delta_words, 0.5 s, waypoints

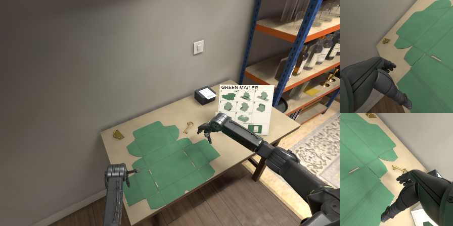R 136 821 662, 4 100 -8, -55 9 83, 81, tips 13 -10 103, 18 89 104, 3 90 105, -11 90 102, -24 88 86. L -277 821 436, 4 100 -8, 40 -9 -91, 81, tips 13 10 103, 18 -89 104, 3 -90 105, -10 -90 102, -24 -88 86. Base. Camera 1672, -5 68 73, 100 8 0

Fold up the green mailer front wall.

R left 3 down 38 near 4t500500500i500500500m500500500r500500500l500500500 L left 3 down 39 near 3 tipaway 0t500500500i500500500m500500500r500500500l500500500 B500500500
